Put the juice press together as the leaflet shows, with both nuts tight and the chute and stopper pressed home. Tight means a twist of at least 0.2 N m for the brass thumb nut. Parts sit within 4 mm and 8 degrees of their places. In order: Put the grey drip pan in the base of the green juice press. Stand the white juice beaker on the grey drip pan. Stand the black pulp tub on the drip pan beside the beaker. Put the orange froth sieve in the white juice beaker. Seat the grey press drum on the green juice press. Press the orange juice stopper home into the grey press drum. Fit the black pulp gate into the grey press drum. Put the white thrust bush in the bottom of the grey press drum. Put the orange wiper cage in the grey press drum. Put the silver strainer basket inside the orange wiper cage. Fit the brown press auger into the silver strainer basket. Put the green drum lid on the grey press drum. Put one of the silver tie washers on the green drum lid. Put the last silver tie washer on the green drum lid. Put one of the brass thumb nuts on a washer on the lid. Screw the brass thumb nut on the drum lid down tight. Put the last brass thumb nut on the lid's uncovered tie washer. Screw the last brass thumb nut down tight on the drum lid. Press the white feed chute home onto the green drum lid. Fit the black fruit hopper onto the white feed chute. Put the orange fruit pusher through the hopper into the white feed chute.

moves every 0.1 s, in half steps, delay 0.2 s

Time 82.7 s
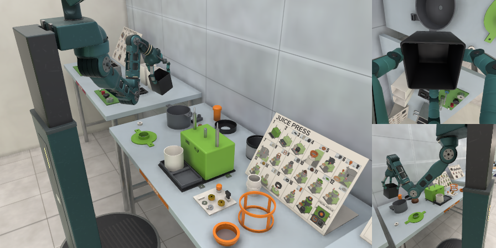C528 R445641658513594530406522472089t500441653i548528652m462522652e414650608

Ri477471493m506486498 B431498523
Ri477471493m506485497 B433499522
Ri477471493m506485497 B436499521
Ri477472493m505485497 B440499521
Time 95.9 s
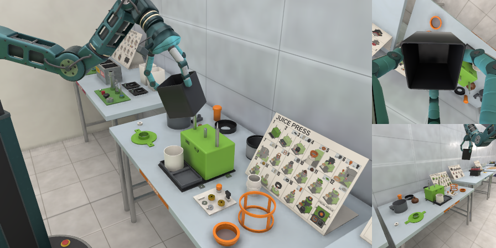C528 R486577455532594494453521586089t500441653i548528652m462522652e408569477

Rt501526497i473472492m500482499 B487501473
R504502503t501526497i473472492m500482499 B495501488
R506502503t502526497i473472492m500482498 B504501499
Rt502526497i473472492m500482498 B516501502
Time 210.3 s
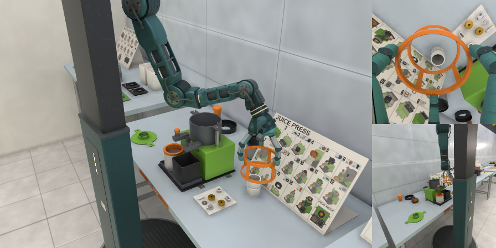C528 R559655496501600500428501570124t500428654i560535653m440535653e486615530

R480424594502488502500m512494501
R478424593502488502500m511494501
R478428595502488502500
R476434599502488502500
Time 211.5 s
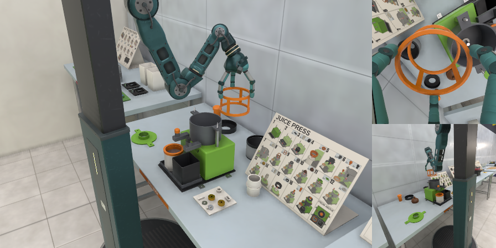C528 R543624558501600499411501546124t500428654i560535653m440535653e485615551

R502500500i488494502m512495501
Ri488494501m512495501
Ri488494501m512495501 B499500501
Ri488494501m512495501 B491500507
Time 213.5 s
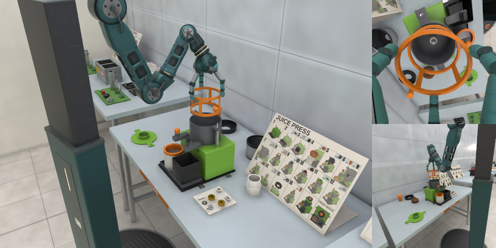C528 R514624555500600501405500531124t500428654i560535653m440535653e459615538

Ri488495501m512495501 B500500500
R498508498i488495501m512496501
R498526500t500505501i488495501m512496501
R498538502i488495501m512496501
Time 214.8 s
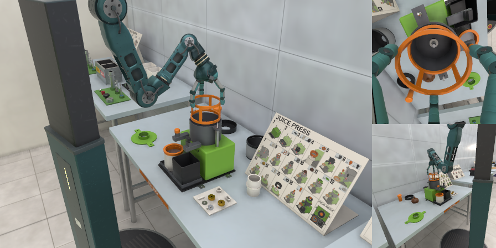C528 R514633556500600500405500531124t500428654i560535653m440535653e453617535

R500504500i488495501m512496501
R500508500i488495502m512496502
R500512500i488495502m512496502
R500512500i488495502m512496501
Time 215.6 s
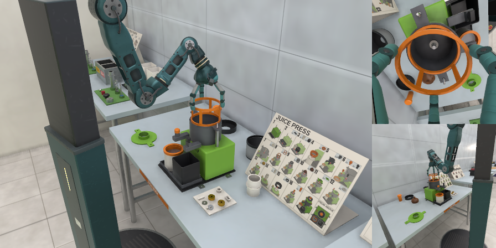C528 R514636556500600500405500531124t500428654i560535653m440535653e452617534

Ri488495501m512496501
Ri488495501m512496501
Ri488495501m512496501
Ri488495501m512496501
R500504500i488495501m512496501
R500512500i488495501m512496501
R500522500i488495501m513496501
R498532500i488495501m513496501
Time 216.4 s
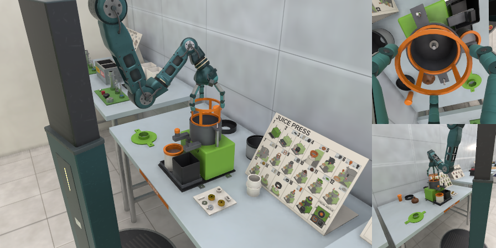C528 R514637556500600500405500531124t500428654i560535653m440535653e451618533

R500540500i487495501m512496501
R500546500i487495501m512496501
R500542500i487495501m512496501
R500532500i488496501m513496501
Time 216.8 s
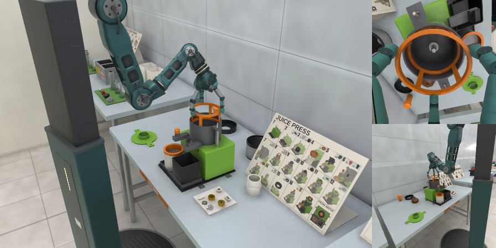C528 R514645556500600499405500531124t500428654i560535653m440535653e447619531

R500520500i488496502m513496501
R500512500i487496502m513496501
R500508500i487495502m512497502
Ri487495501m512497501
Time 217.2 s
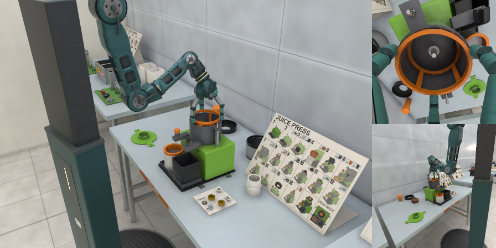C528 R514651556500600500405500531124t500428654i560535653m440535653e445619530

R498502500i487495501m512497501
Ri487496501m513496501
R500500500i487496501m513496501
Ri487496501m513496501
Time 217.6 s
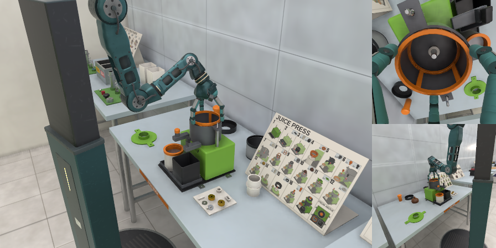C528 R514652556500600500405500531124t500428654i560535653m440535653e445619530

Rt500504501i488496501m512497501
R500500500t500502501i494498501m506498501
Rt500500499i500500501m499500500
Rt500499500i501501500
Rt500498500i501501500m499501500
Rt500497500i501501500m498501500
Rt500497500i503501500m497502500
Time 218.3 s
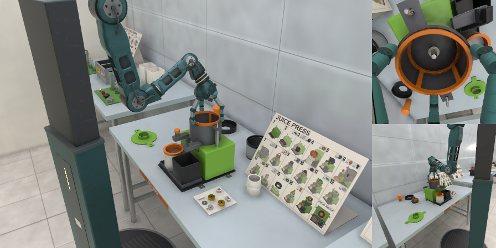C528 R514652556500600500405500531127t500427653i562536653m439535653e445619530

Ri503502500m496502500
hold
Rt500500499i502501499
Rt500500499
hold
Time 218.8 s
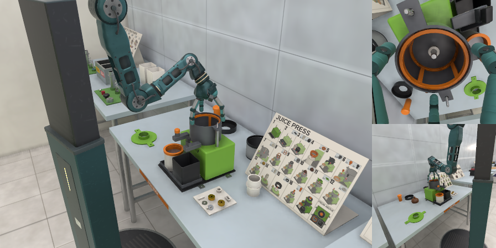C528 R514652556500600500405500531135t500424653i566538653m434538653e445619530

hold
R502490502t500504500i497498500m502499500
R507478507500502500500t500503501i496498501m503498501
R527468526500510500500t500507501i492495502m508496502
R547462546500516500500t500500499i499500500m499500500
R562462564500522500500t500501500i496498500m503498500
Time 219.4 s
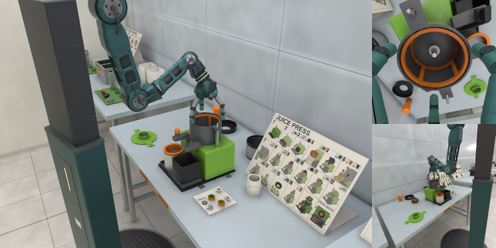C528 R515649557500600500406500533130t500427653i563536653m436537653e449618533

R568468571500526500500t500498499i502501499m498501498
R553478559500520500500t500501501i498499500m501499500
R533486538500512500500t500500499i503502499m498501499
R514492518
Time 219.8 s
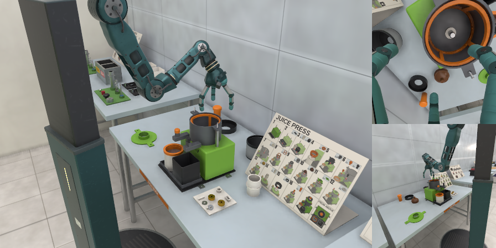C528 R528642570500600500412500548125t500428653i560535653m439535653e465610545

R503496504502502498500t500499499
Rt500499500
hold
B501500501
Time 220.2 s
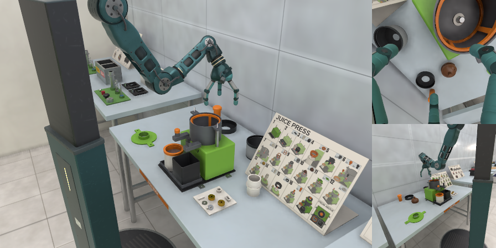C528 R531640574500600500414500552128t500428652i562536652m437536653e467609547

B506500510
B514500526
B524501544
R503504509 B531502557
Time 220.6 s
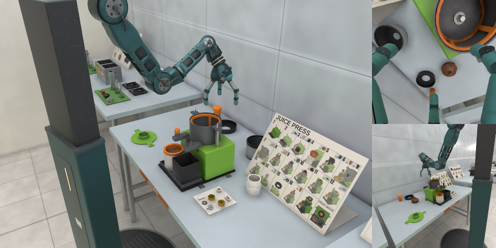C528 R531640577500600501413500550129t500427652i563536652m437536652e468609551

R502504511 B535502563
B535502562
B531502556
B524501544
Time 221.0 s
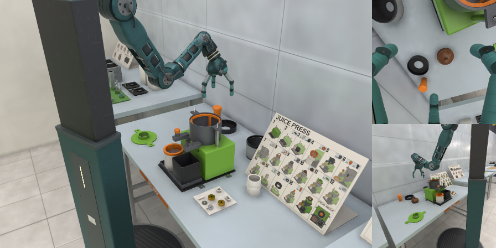C528 R527641606500600500406500535129t500427652i563536652m437536652e469609570

B515501527
R499496493 B506500508
R501498492500500500500 B503500491
B505500476
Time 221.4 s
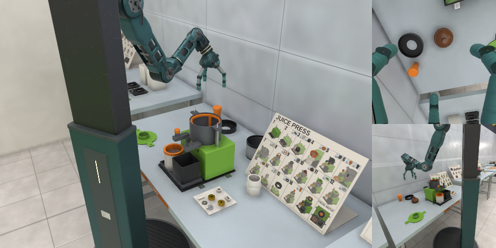C528 R521641625500600500403500523129t500427652i563536652m437536652e468609580

R503500497 B510500464
B513500453
B516499443
B519499434
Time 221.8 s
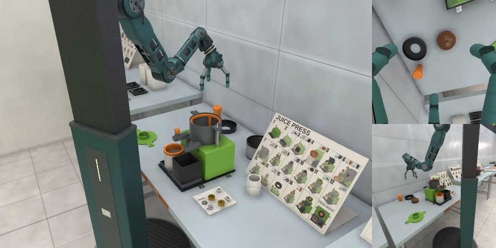C528 R530640619500600500405500531129t500427652i563536652m437536652e475609579

R501500496 B520499429
B521499426
B521499424
B521499426
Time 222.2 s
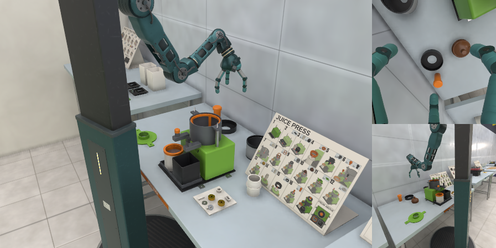C528 R551640605500600500413500549129t500427652i563536652m437536652e489609576

B519499430
B518499437
R500498500 B515499446
B512499458
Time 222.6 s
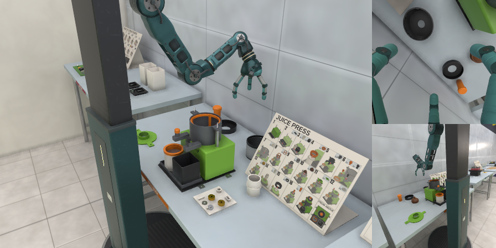C528 R570641585500600500426500567129t500427652i563536652m437536652e503609571

R498498500 B508500470
B505500484
R496498503
hold
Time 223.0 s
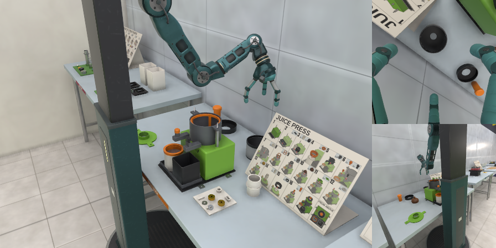C528 R578640572500600500434500575129t500427652i563536652m437536652e509609567

hold
R500500500
hold
hold
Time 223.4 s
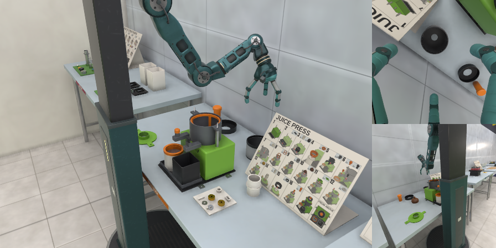C528 R578640573500600500434500575129t500427652i563536652m437536652e509609567

hold
hold
R499514504
R500532508
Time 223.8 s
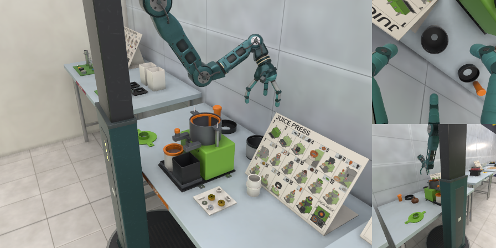C528 R578640573500600500434500575129t500427652i563536652m437536652e509609567

R500552510500498500500
R501568508
R499576504
R498576502
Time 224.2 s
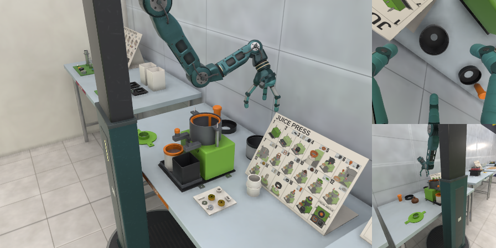C528 R578651574500600500434500575129t500427652i563536652m437536652e506610567

R500576502
R500576500
R500574500
R500574500
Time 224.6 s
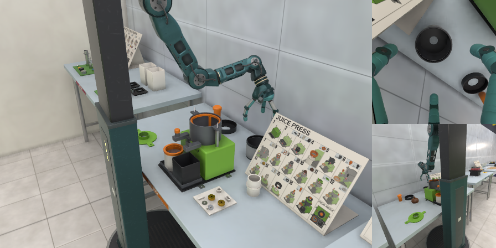C528 R578668575500600500434500575129t500427652i563536652m437536652e504611566

R500572500
R500566500
R500550500
R500532500
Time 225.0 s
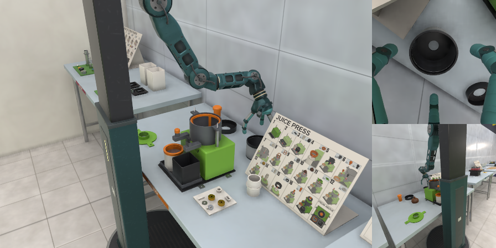C528 R578683575500600500434500575129t500427652i563536652m437536652e506610567

R500514500
hold
hold
R500506500
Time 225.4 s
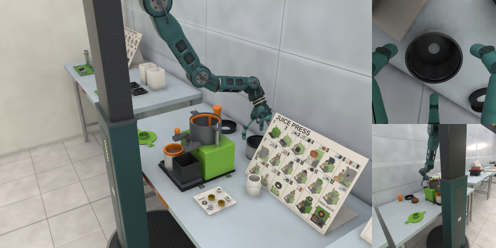C528 R578688575500600500434500575129t500427652i563536652m437536652e507610567

R500514498
R500522498
R500528500
R500524500
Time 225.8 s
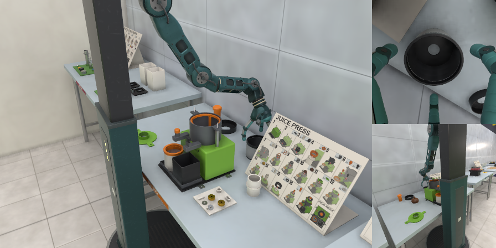C528 R578691575500600500434500575129t500427652i563536652m437536652e508609568

R500516500
hold
hold
R500500500
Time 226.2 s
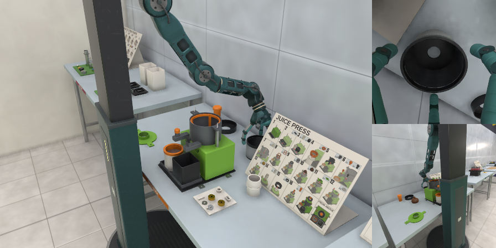C528 R578694575500600500434500575129t500427652i563536652m437536652e510608568

hold
Rt500504500i497498500m502499500
Rt500510500i492495500m507496500
Rt500506501i498499501m501499501
Rt500504501i494497501m506497501
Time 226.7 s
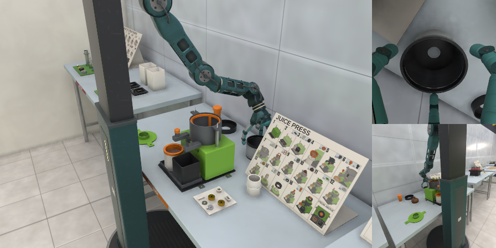C528 R578694575500600500434500575122t500431652i560535652m439535652e510608568

Rt500497500i498499500m502499500
Rt500500499
Rt500502499i497498499m502499499
Rt500504500i497498500m503498500
Rt500504500i499500500m504498500
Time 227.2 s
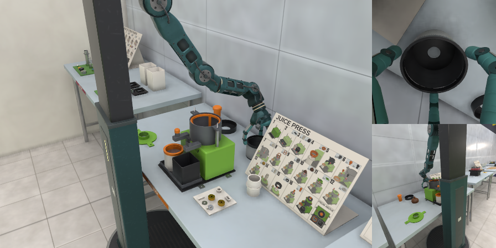C528 R578695575500600500434500575113t500435652i555532652m444532653e510608568

Rt500500501i497499500m502499500
Rt500504501i492495501m506496501
Rt500508501i487493501m511494501
Rt500509500i486492500m513493500
Rt500509500
Rm512493500
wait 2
R500492500
R500482500
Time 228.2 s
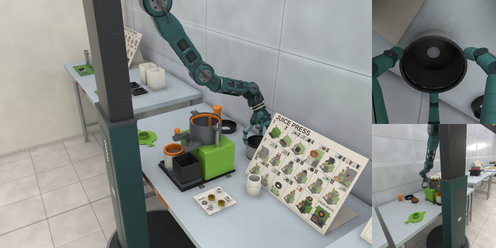C528 R578694575500600500434500575109t500437653i553531653m446531653e510608568

R494458499500496500500
R483434497500492500500
R469414496500488500500
R460404495500486502500
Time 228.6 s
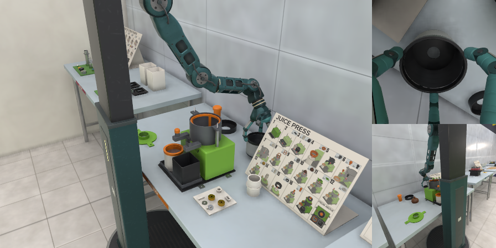C528 R576686574500600500431500573109t500437653i553531653m446531653e504612566

R454398494500482502500
R450392493500480500500
R448386494500478500500
R448384494500478502500
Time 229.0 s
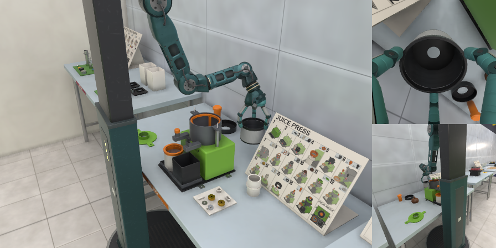C528 R567664573501600500423501564109t500437653i553531653m446531653e491617562

R448384492498478502500
R446388492498478502500
R439404491500474502500
R431426489500472502500
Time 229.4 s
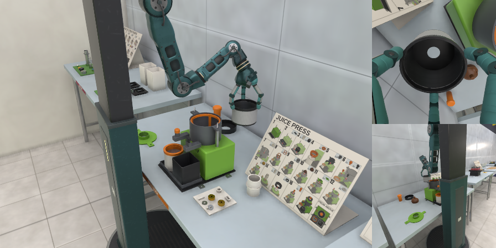C528 R555639571501600499413501550109t500437653i553531653m446531653e488618561

R437454489500474502500
R454480492500480502500
R475496495498490502500
R491500498
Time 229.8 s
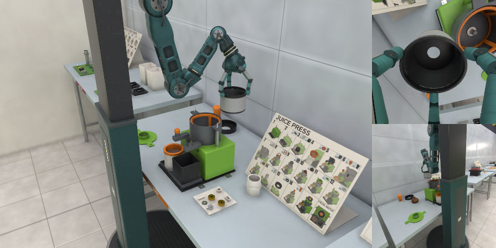C528 R542628569501600500405501533109t500437653i553531653m446531653e483619559

R500500502500500502500
hold
hold
B494500500
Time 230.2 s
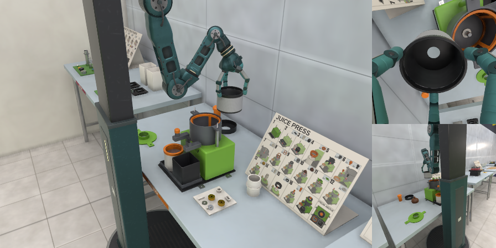C528 R541628569500600500405500532109t500437653i553531653m446531653e482619559

B481500500
B465500500
B454500501
B449500501
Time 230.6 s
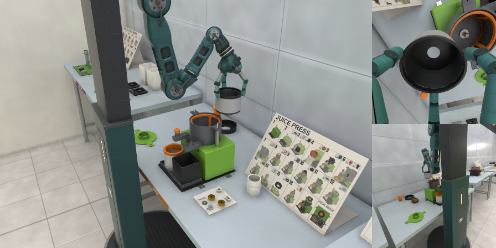C528 R536629566499600499405499532109t500437653i553531653m446531653e476619556

B452500501
B461500501
B476500500
hold
